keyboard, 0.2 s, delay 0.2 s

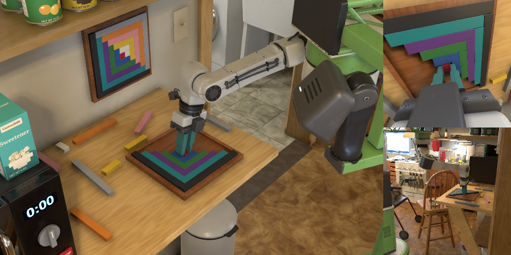R -22 893 1094, -15 98 -15, -69 -21 -70, 19. Base. Camera 1921, 0 60 80, 100 0 0

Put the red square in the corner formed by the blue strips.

> z11
